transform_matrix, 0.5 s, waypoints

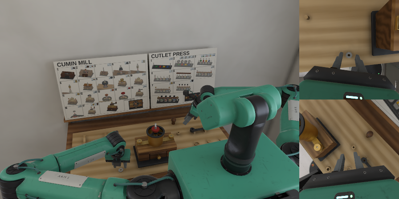R 609 -123 145, 24 36 -90, 83 -55 0, 30. L 479 271 50, 24 -8 -97, -30 -95 0, 40. Camera -290 343 932, 80 -23 -55, -27 -96 0
right matrix: 0.501 0.832 0.238 0.609 0.751 -0.555 0.358 -0.123 0.430 -0.001 -0.903 0.145; gripper: 0.030
left matrix: 0.923 -0.303 0.236 0.479 -0.293 -0.953 -0.076 0.271 0.248 0.001 -0.969 0.050; gripper: 0.040

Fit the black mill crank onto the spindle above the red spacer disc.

right matrix: 0.057 0.998 0.029 0.638 0.881 -0.064 0.469 -0.220 0.470 -0.001 -0.883 0.073
left matrix: 0.923 -0.303 0.236 0.480 -0.294 -0.953 -0.076 0.271 0.248 0.001 -0.969 0.050
